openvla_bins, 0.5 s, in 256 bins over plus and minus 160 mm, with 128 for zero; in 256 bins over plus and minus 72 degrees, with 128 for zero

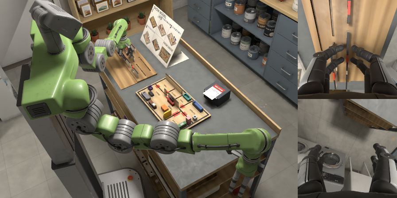R 371 306 1112, 10 68 73, 60 -62 50, 126, tips 18 -74 147, 18 74 147, -18 74 147, -18 -74 147. L -161 -307 2043, 10 68 72, -88 40 -26, 17, tips 18 17 147, 18 -17 146, -18 -16 146, -18 16 146. Base. Camera 1353, -10 -68 -73

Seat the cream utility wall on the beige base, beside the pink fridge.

128 128 128 128 128 128 255 128 128 128 128 128 128 128 128 128 128 128 128 127 128 130 128 128 128 35 128 128 128 128 128 128 128 128 128 128 128 128 128 128 128
